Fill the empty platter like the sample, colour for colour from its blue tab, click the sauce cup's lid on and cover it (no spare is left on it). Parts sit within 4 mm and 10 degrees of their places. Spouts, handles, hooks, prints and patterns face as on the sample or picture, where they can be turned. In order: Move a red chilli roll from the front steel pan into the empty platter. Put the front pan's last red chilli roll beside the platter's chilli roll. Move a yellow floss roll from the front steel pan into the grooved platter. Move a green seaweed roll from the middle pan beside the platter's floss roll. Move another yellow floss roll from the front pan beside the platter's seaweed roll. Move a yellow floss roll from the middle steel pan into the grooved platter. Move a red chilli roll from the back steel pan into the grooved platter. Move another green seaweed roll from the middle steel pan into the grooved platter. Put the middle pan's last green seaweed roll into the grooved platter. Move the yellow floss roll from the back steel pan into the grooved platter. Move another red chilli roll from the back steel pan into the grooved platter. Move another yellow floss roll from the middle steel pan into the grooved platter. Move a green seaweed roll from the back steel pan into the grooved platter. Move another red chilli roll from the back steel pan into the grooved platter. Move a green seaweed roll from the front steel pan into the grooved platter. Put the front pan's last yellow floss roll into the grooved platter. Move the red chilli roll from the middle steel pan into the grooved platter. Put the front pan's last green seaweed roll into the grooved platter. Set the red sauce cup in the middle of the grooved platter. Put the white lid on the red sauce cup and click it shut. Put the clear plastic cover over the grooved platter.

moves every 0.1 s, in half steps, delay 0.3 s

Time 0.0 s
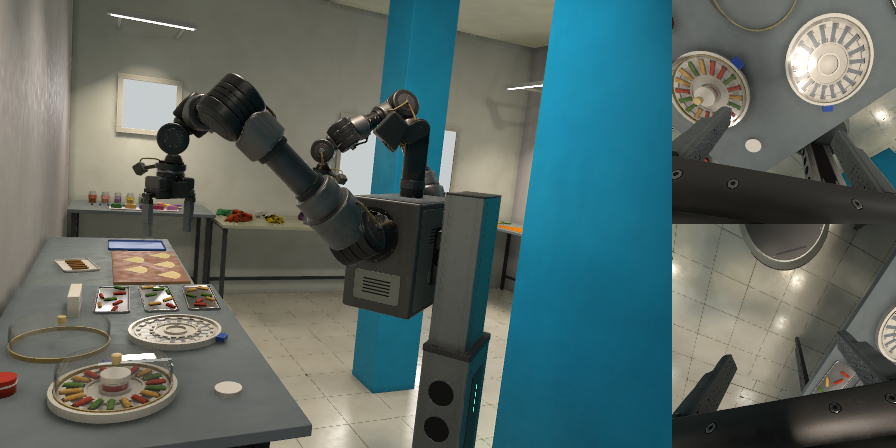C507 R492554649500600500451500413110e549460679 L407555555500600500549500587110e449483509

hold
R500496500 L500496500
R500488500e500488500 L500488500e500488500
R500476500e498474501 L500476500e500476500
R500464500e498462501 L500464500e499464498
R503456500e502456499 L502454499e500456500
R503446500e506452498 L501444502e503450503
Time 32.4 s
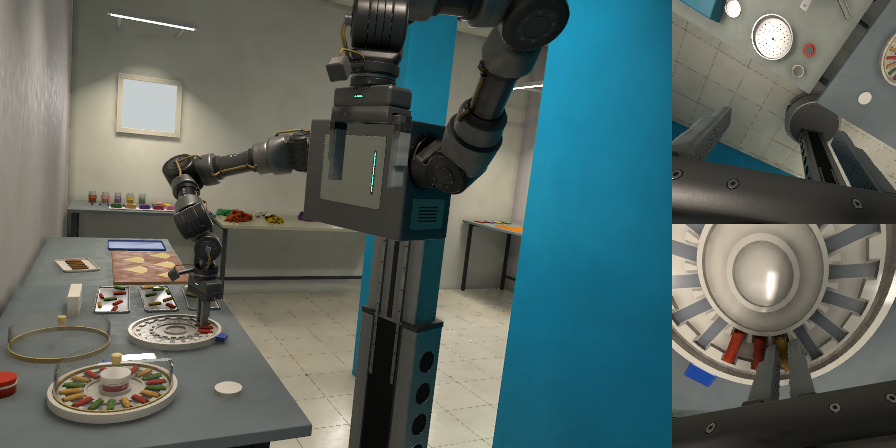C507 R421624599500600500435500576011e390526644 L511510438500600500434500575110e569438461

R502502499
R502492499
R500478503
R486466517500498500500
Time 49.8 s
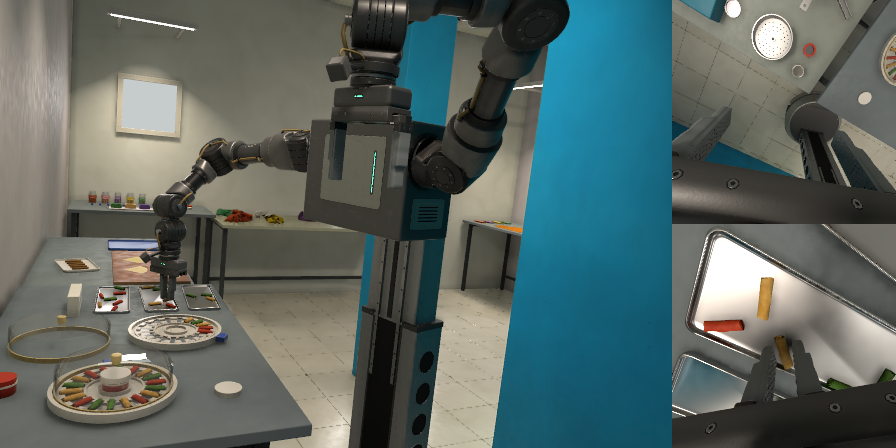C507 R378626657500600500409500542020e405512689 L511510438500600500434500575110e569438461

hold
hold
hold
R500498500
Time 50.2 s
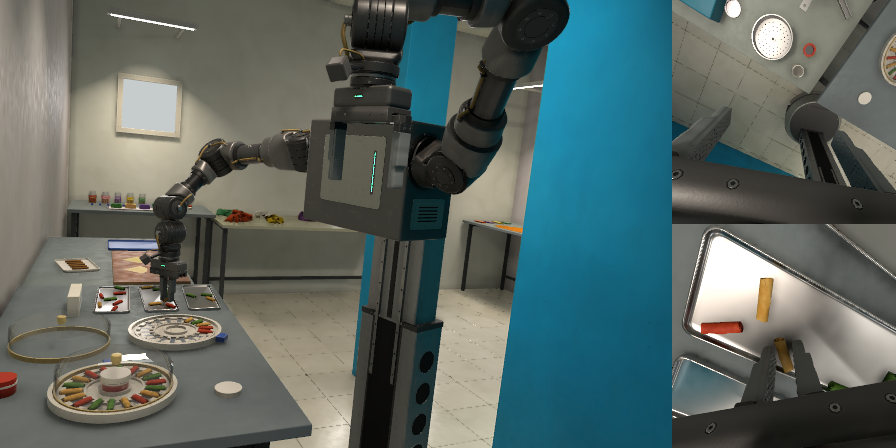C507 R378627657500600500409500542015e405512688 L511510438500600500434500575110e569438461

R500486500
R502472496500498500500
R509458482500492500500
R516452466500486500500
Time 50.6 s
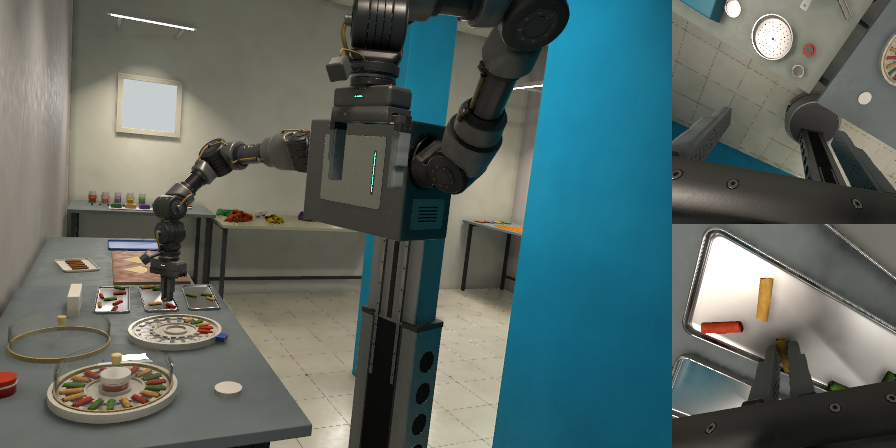C507 R378627657500600500409500542011e405512688 L511510438500600500434500575110e569438461

R528464443500480500500e491486492
R536480421500474500500
R541492412500474500500
R543498410500474500500
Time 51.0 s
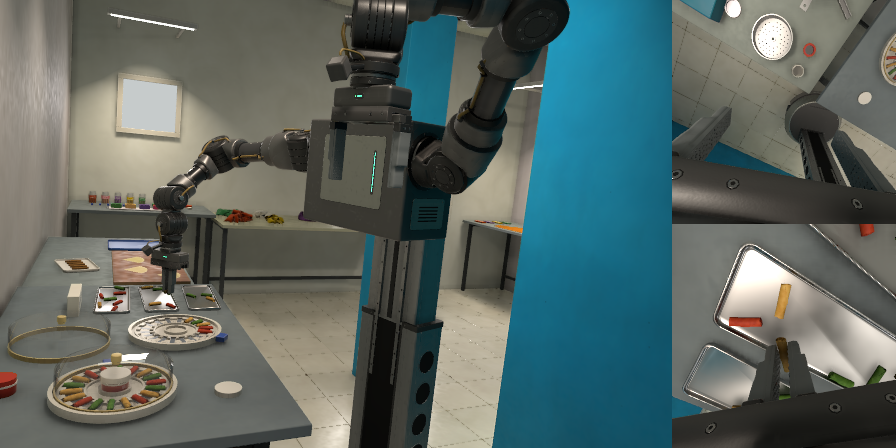C507 R381618652500600500407500536011e407509691 L511510438500600500434500575110e568438461

R542500413500474500500
R543500410500474500500
R544502412500474500500
R542504413500474500500
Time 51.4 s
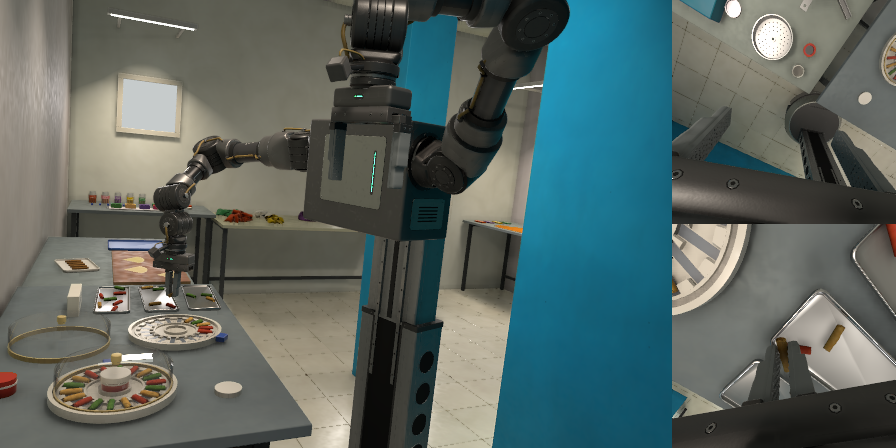C507 R389617634499600500402499517011e401510683 L511511438500600500434500575110e569438461

R537510420500474497500
R532514429500474497500e474516425
R525514448500476500500
R516510466498480501500
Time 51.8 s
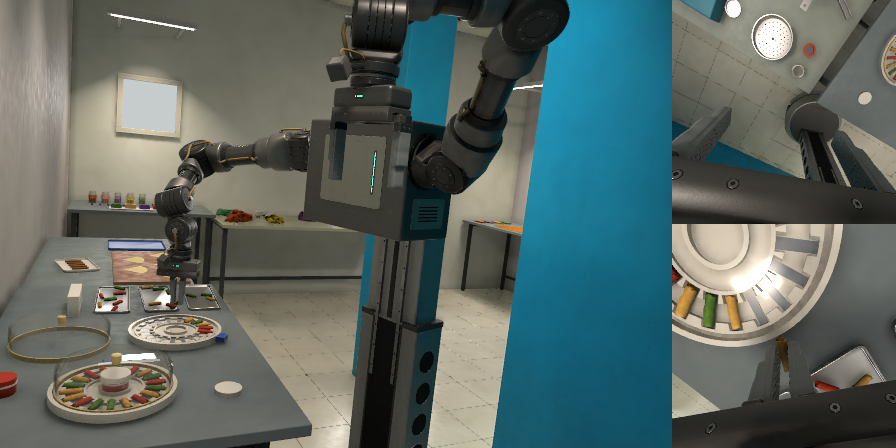C507 R398617615499600500400499498011e394514669 L511510438500600500434500575110e569438461

R510506484
R503502495500496500500
hold
hold
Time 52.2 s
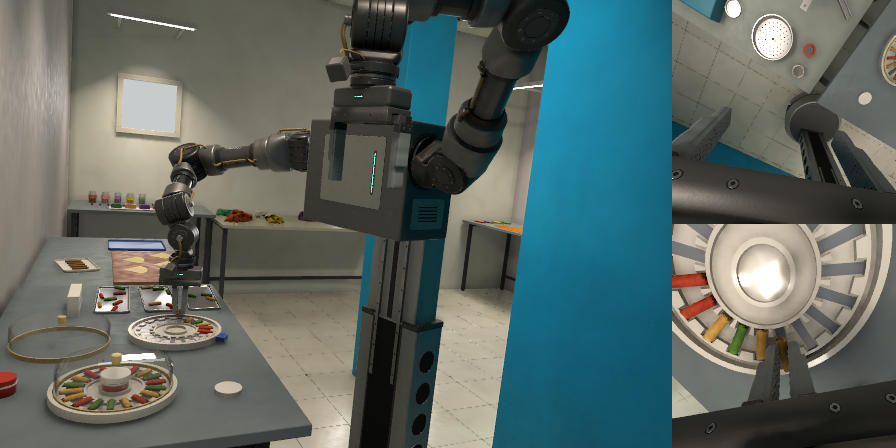C507 R403620605500600500402500483011e390517656 L511511438500600500434500575110e569438461

R500508503
R500516503
R500518503
R500514500
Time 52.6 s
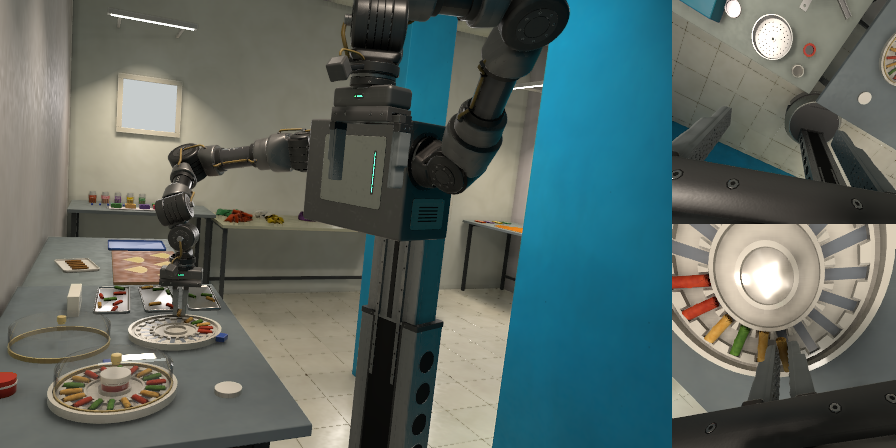C507 R403620605500600500402500482011e390518655 L511510438500600500434500575110e569438461

R500510500
R500506500500500500504
hold
hold
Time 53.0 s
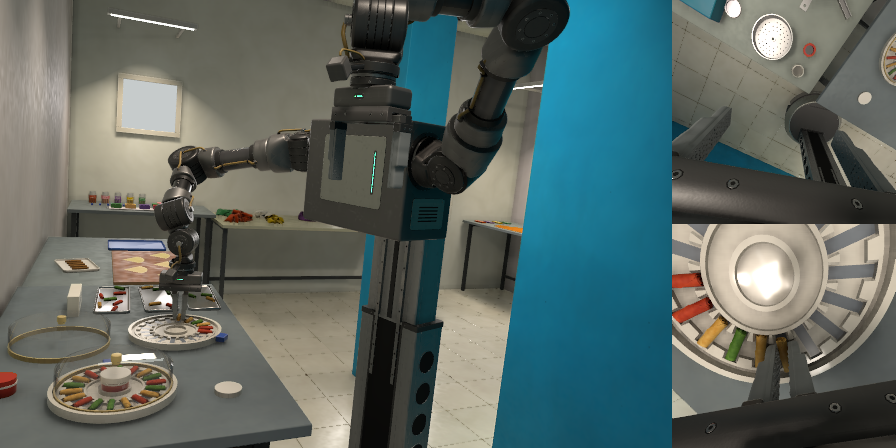C507 R403624605500600500402500482011e390520655 L511510438500600500434500575110e569438461

hold
R500498500
R500488500
R497474503
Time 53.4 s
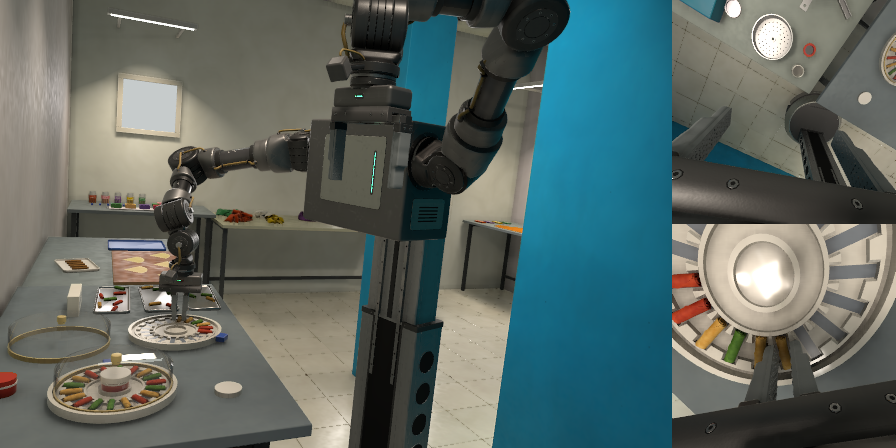C507 R403624605500600500402500482015e391520655 L511510438500600500434500575110e569438461

R479466512500504500500
R456466526500510500500
R431476542500514500500
R411490553500516500505
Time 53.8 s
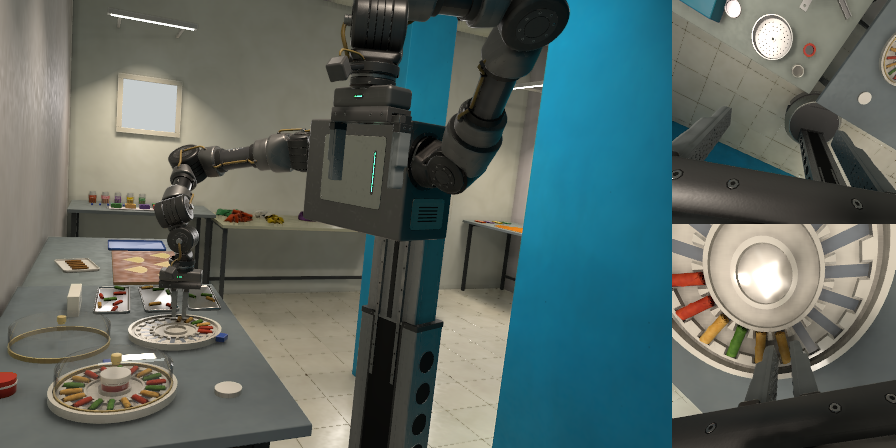C507 R402621606500600500402500482015e390519655 L511510438500600500434500575110e569438461

R402498558500518500500
R402500558500518500500
R402500558500516500500e504486515
R402500558500516500500
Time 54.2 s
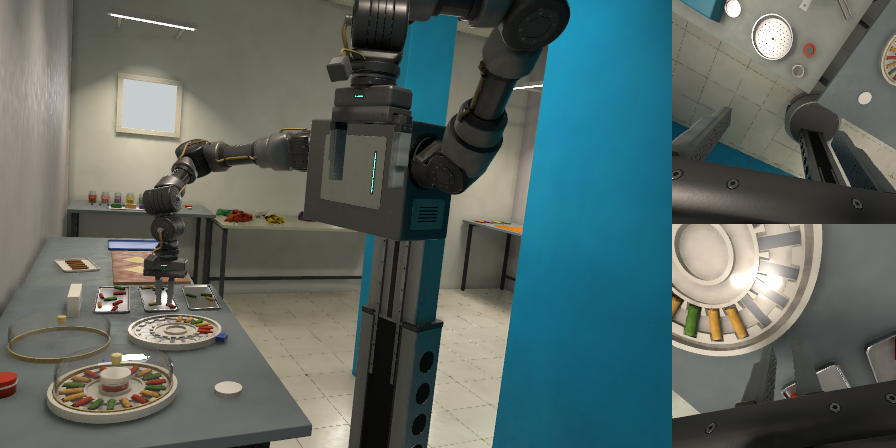C507 R387617615500600500400500492020e392514664 L511510438500600500434500575110e569438461

R402500558498518501500
R405506558501518502500
R417512550501516502500
R431516539501516502500
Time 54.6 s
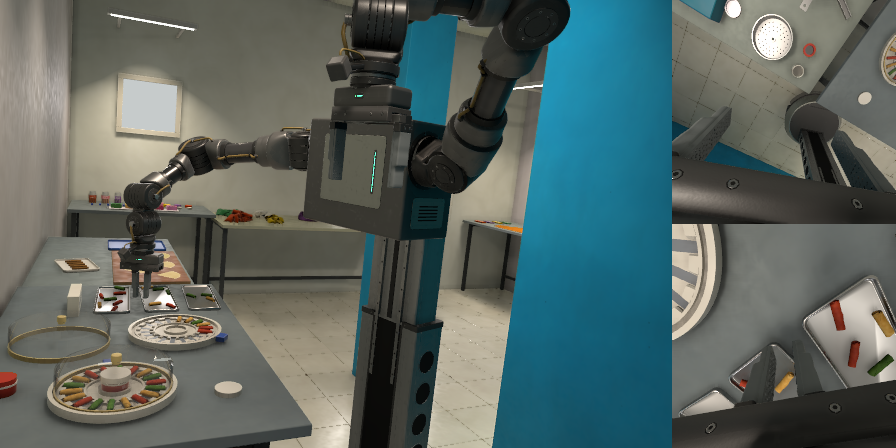C507 R366617627501600500400501505020e394511668 L511510438500600500434500575110e569438461

R450516528501516502500
R470512517501512502500
R486506509
R495502504500502500500
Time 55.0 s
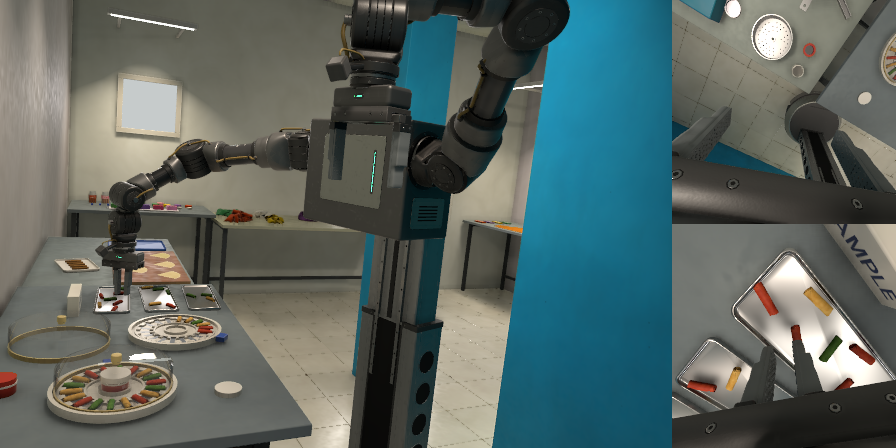C507 R349620637500600500402500517020e392514664 L511510438500600500434500575110e569438461

hold
hold
R502514496500502500500
R503526495498504501500
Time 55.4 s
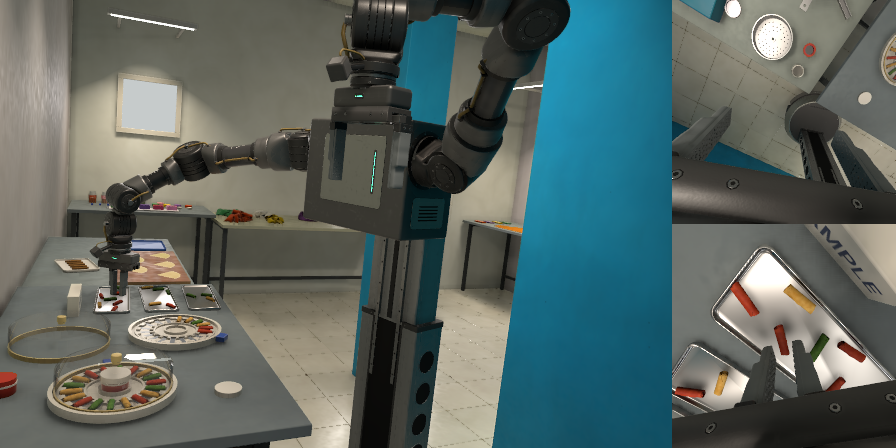C507 R347621638500600500402500521020e392516661 L511510438500600500434500575110e569438461

R502532496
R500528500
R500516500501500502500
hold
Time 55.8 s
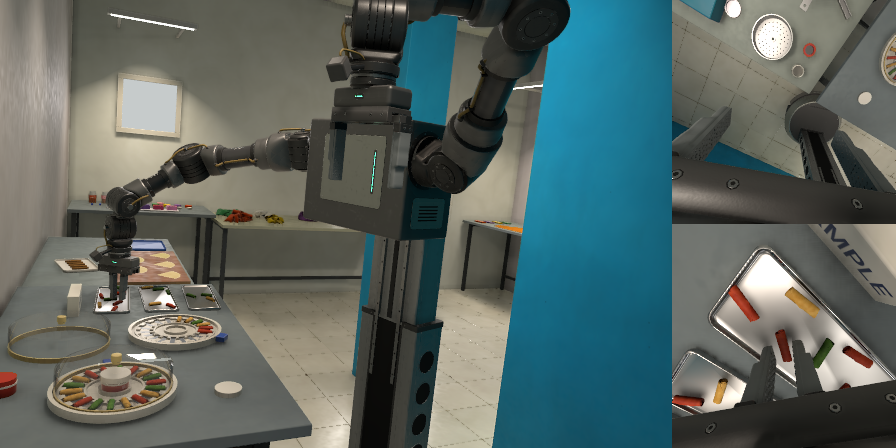C507 R347624638500600499403500523020e392517660 L511510438500600500434500575110e569438461

R500500500
R500500500500500500491
hold
hold
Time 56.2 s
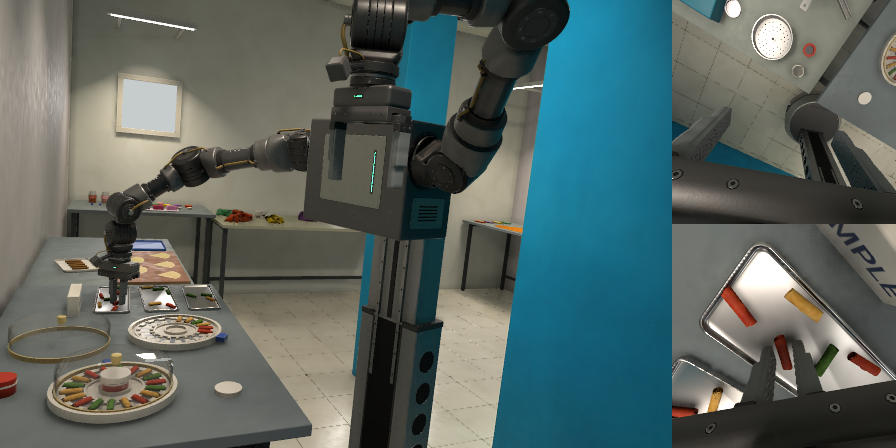C507 R347627638499600500403499523020e392520659 L511510438500600500434500575110e569438461

hold
R500498500
R500486500
R503472497
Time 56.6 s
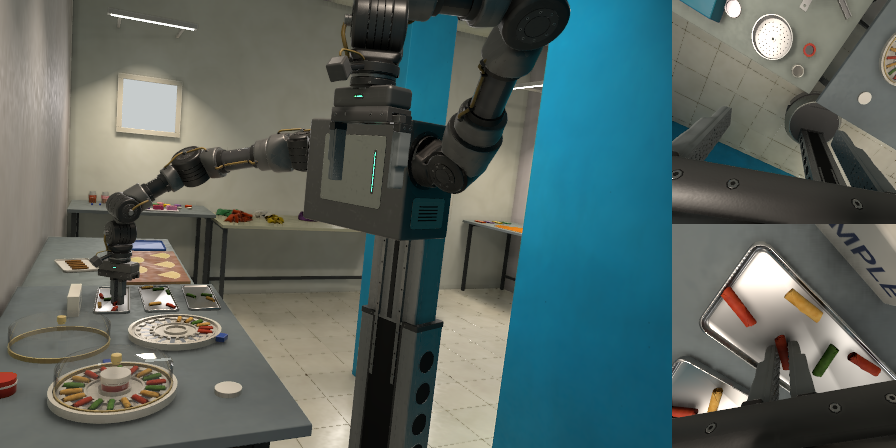C507 R347627638499600500403499523011e392520659 L511510438500600500434500575110e569438461

R517458489500492500500
R532452479500482500500
R557462463500472500500
R576478447499468498500
